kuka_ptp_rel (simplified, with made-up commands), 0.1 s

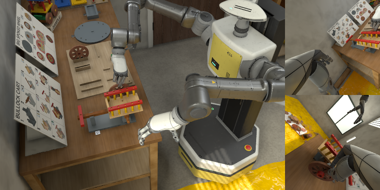R joints 93 70 -79 116 98 -43 -15, 651 -141 132, 29 -2 -96, 23 97 5, 0, tips 17 41 133, 18 58 135, 7 48 67, -11 46 60. L joints -52 146 70 78 128 -59 -4, 688 320 293, 0 0 -100, -86 52 0, 104, tips 9 10 133, 25 -112 135, 7 -113 135, -11 -113 131. Torso joints 542. Base. Camera 996 826 1174, -29 -60 -74, -88 47 -3

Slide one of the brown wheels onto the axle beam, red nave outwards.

R: GRIP(0.2)
